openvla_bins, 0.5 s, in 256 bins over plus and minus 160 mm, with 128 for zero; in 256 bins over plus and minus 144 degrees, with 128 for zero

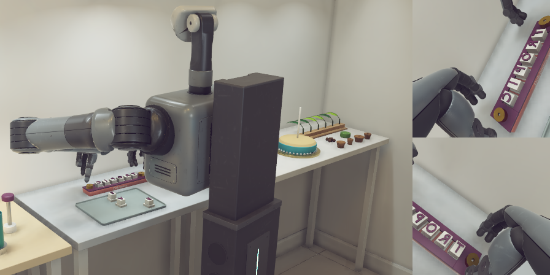R -254 102 2020, -5 99 16, -71 -15 68, 53, tips 17 12 124, 27 81 124, 6 81 124, -13 41 66. L -422 131 1875, -18 96 22, 26 27 -93, 52, tips 16 -12 124, 27 -81 125, 6 -81 124, -13 -40 67. Base. Camera 763, 4 -96 -29

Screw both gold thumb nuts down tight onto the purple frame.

129 131 134 135 115 124 139 128 128 128 128 128 128 128 128 128 128 128 128 134 131 130 135 98 113 139 128 128 128 128 128 128 128 128 128 128 128 128 128 128 128
